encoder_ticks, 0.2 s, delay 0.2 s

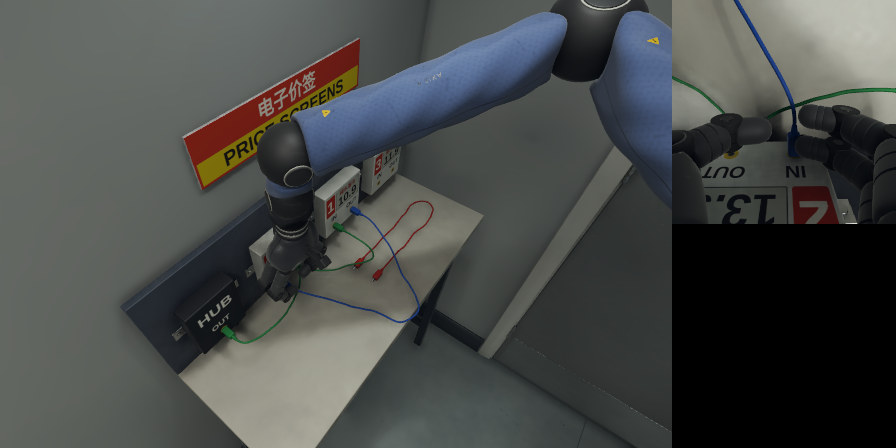R joints 108 34 -117 101 -70 8 64, 800 -194 908, 5 0 -100, -1 100 0, 21, tips 0 -22 159, 15 21 160, -15 21 160. Torso joints 660. Camera 428 76 1597, 46 -48 -75, -73 -69 0
3274,2440,720,3197,1256,2140,2781,21,0,-22,159,15,21,160,-15,21,160,660

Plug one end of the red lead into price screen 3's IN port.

3319,2511,680,3220,1261,2170,2503,21,0,-22,159,15,21,160,-15,21,160,660
